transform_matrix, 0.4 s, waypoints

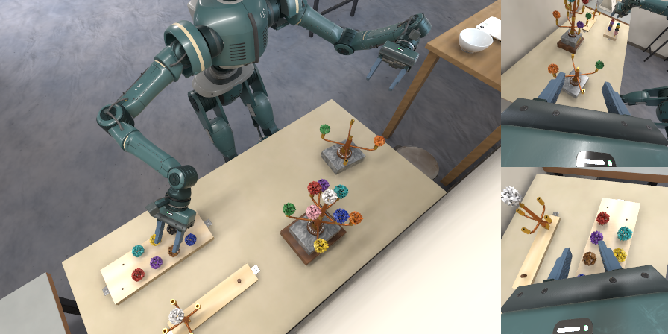R 468 -619 126, 28 -64 -71, -91 -40 0, 50. L 537 208 271, 14 -86 -49, -99 -16 1, 70. Base. Camera 834 -591 945, -42 33 -85, 65 76 -3
right matrix: 0.290 -0.915 0.282 0.468 -0.653 -0.404 -0.641 -0.619 0.700 0.002 -0.714 0.126; gripper: 0.050
left matrix: 0.084 -0.987 0.139 0.537 -0.480 -0.162 -0.862 0.208 0.873 0.006 -0.487 0.271; gripper: 0.070
base: 0.000 0.000 0.000

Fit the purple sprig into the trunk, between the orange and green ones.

right matrix: 0.216 -0.955 0.205 0.459 -0.685 -0.298 -0.665 -0.663 0.696 0.003 -0.718 0.095
left matrix: 0.085 -0.987 0.139 0.538 -0.480 -0.162 -0.862 0.208 0.873 0.006 -0.488 0.270
